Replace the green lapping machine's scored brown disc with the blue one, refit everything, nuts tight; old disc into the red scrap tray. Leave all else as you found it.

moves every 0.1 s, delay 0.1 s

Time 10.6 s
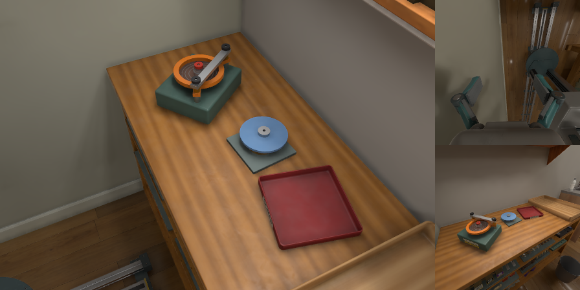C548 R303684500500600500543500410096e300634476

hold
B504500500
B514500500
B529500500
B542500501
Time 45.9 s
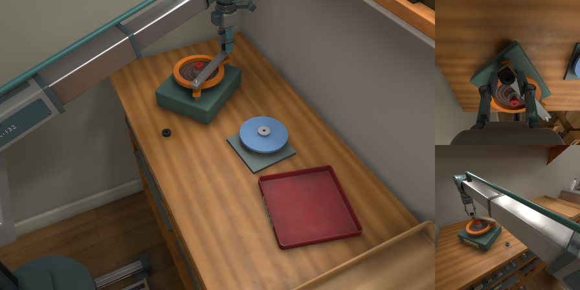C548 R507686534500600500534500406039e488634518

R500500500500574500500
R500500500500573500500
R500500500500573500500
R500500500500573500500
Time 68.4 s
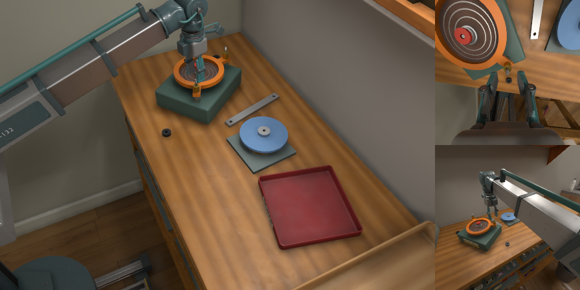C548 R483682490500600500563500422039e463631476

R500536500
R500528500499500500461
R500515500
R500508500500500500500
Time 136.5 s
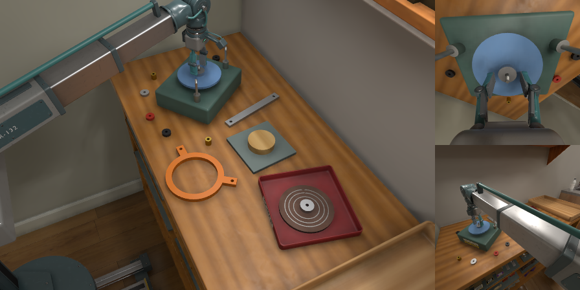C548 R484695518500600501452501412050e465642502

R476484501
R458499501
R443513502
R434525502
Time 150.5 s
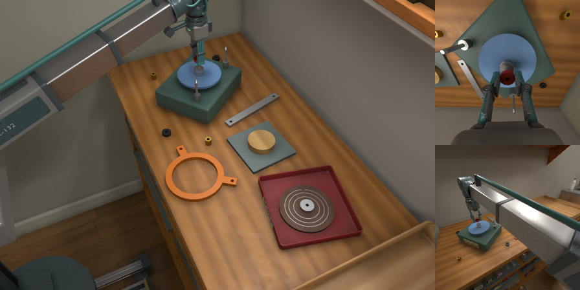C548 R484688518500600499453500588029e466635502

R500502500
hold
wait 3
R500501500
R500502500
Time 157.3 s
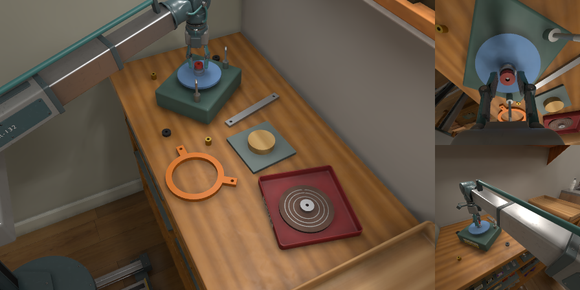C548 R484693518500600500600500506039e466640502

R500500500500426500500
R500500500500426500500
R500500500500427499500
R500500500500427499500
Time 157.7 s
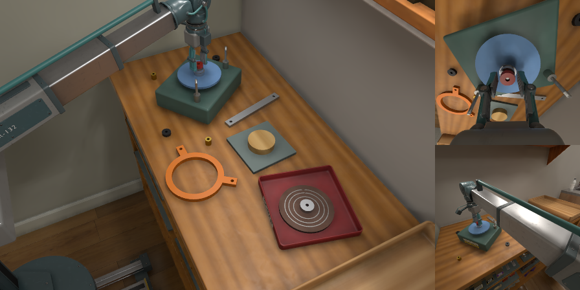C548 R484693518499600500557500582039e466640502

R500500500500427500500
R500500500500431500461
R500500500500451500500
R500500500500475500500
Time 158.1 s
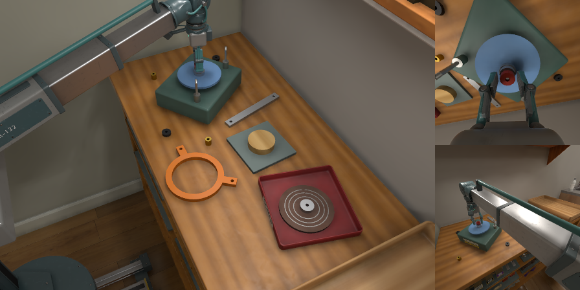C548 R484693518500600500473500596039e466640502

hold
hold
hold
hold
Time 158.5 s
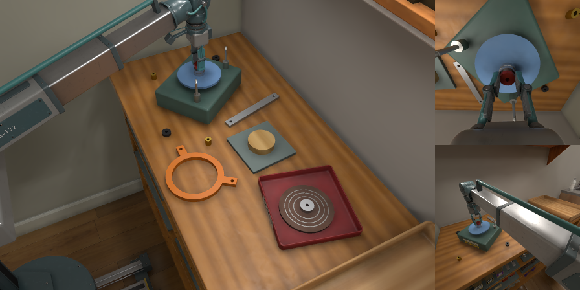C548 R484693518500600500453500588028e465640502

hold
R500501500500525500500
R500501500500550500500
R500501500500568500500
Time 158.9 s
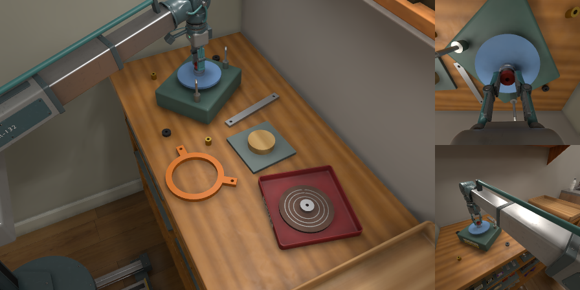C548 R484693518500600500459500591028e465640502

R500501500500572500500
R500501500500573500500
R500501500500573500500
R500501500500574500500
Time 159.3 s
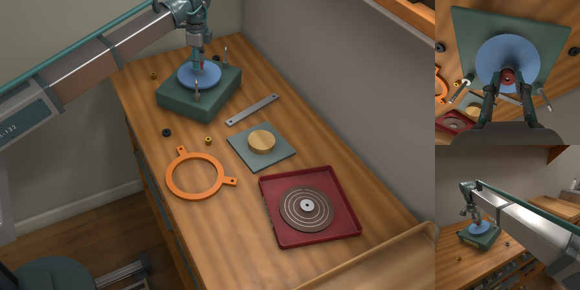C548 R484693518500600500541500591028e466640502

R500501500500574500500
R500501500500574500500
R500501500500573500500
R500501500500573500500
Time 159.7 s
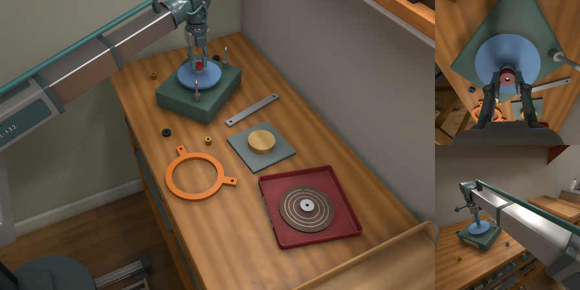C548 R484693518500600500597500524028e466640502

R500501500500573500500
R500501500500574500500
R500501500500574500500
R500501500500574500500
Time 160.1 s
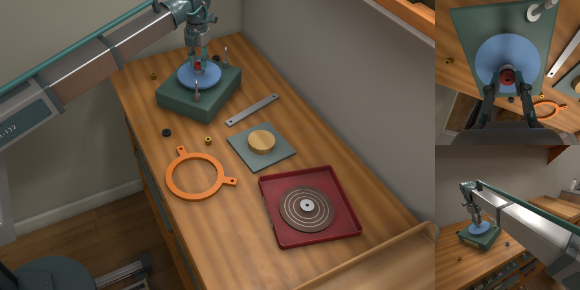C548 R484693518500600500580500440028e466640502

R500501500500573500500
R500501500499573500500
R500501500499573500500
R500501500500574500500
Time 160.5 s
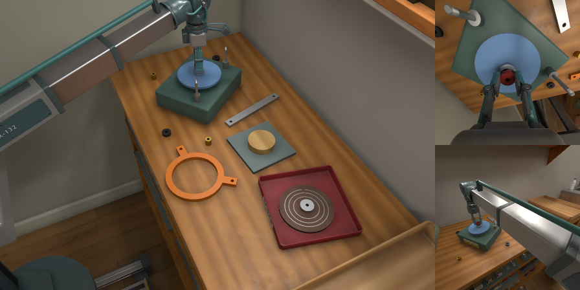C548 R484693518500600500502500400028e466640502

R500501500500574500500
R500501500500574500500
R500501500500573500500
R500501500500573500500
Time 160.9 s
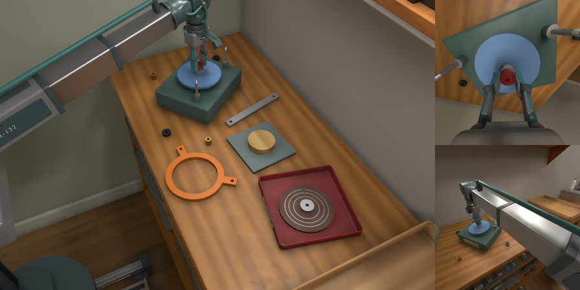C548 R484693518500600500423500436028e465640502

R500501500500573500500
R500501500500574500500
R500501500500570500500
R500501500500551500500
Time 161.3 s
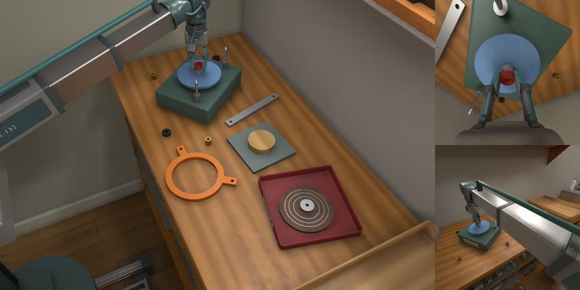C548 R484693518500600500402500520028e465641502

R500501500500529500510
R500501500500509501500
R500500500500495501500
R500499500500472500500
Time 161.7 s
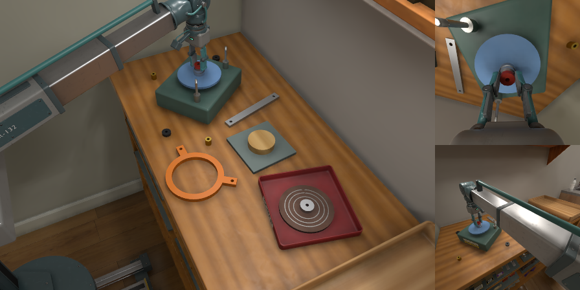C548 R484694518500600500421500562034e465641502

R500499500500449500500
R500500500500433500500
R500500500500428500500
R500500500500427500500
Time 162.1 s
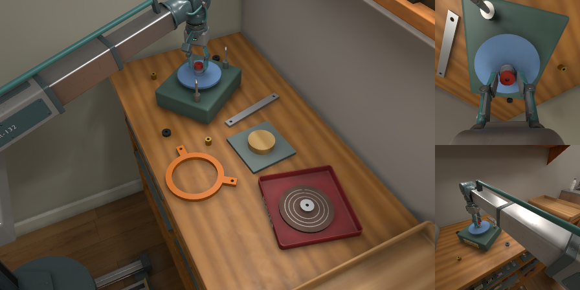C548 R484693518500600500401500516038e466641502

R500500500500427500500
R500500500500426500500
R500500500500426500500
R500500500500427500500
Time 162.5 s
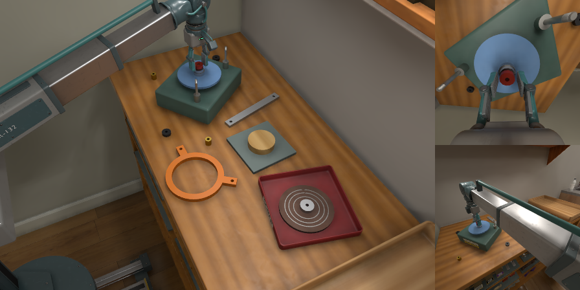C548 R484693518500600500425500433038e465641502

R500500500500427500500
R500500500500427500500
R500500500500426500500
R500500500500426500500
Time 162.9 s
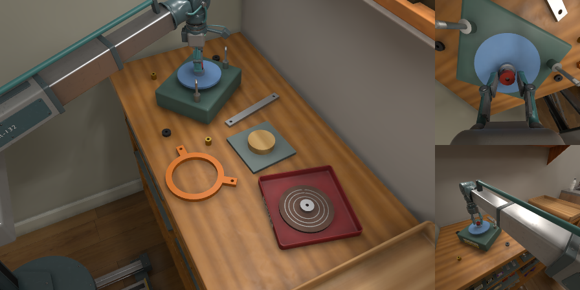C548 R484693518500600500506500400038e465641502

R500500500500427500500
R500500500500427500500
R500500500500427500500
R500500500500426500500
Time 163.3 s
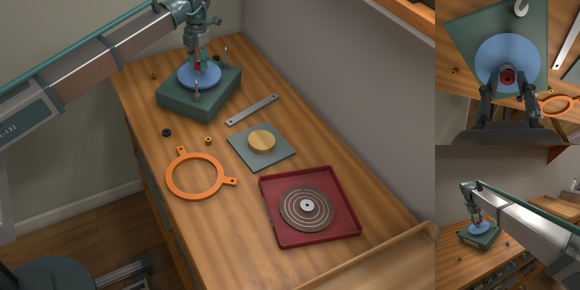C548 R484693518500600500582500442038e465641502

R500500500500426500500
R500501500500427500500
R500501500500427500500
R500500500500427500500
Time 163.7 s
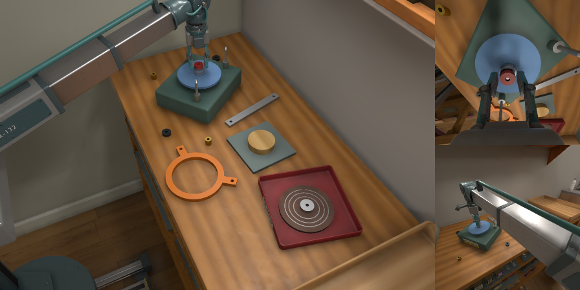C548 R484693518500600500596500528038e466641502

R500500500500426500500
R500500500500426499500
R500500500500427499500
R500500500500427500500
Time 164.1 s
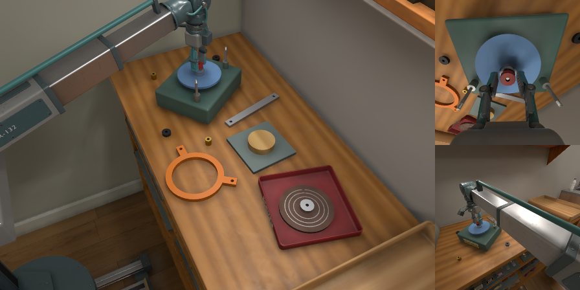C548 R484694518500600500538500593038e466641502

R500500500500431500462
R500500500500451500500
R500500500500475500500
hold
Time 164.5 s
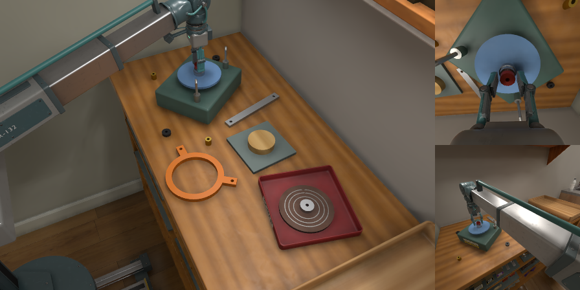C548 R484694518500600500459500591038e465641502

hold
hold
hold
hold
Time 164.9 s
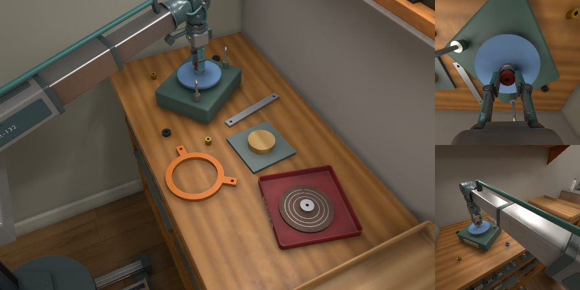C548 R484694518500600500453500588029e465641502

hold
hold
R500500500500524500500
R500500500500548500500
R500500500500565500500
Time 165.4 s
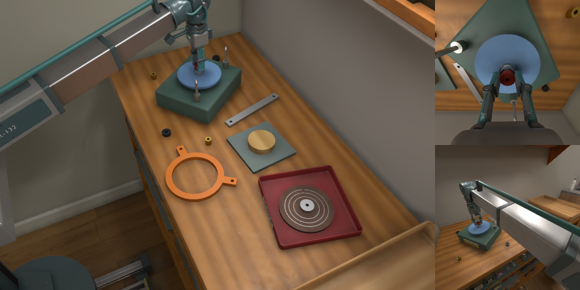C548 R484694518500600500458500591029e465641502

R500500500500569500500
R500500500500571500500
R500500500500571500500
R500500500500571500500
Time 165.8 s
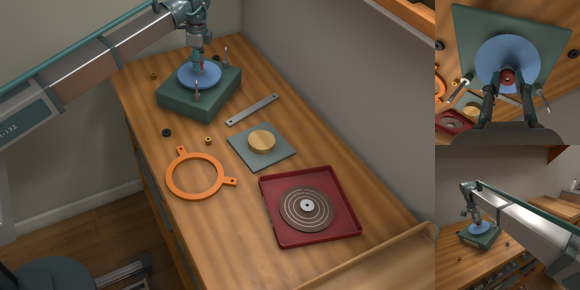C548 R484694518500600500538500593029e465641502

R500500500500570500500
R500500500500570500500
R500500500500571500500
R500500500500571500500
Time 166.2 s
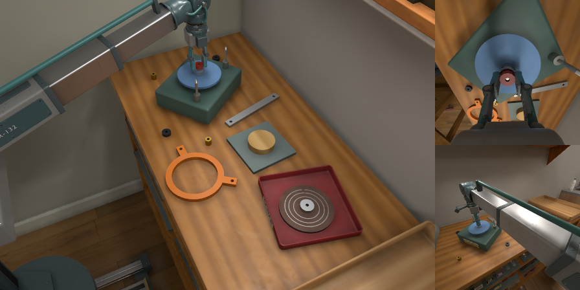C548 R484694518500600500595500532029e465641502

R500500500500571500500
R500500499500570500500
R500500500500570500500
R500500500500571500500
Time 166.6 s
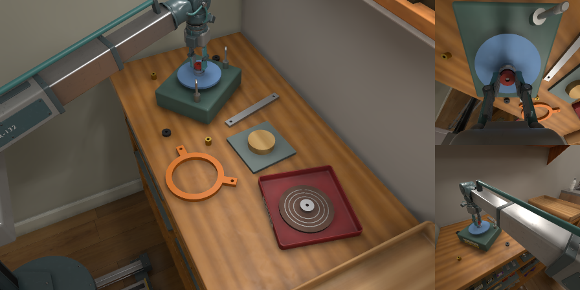C548 R484694518500600500585500448029e466641502

R500500500500571500500
R500500500500571500500
R500500500500570500500
R500500500500570500500
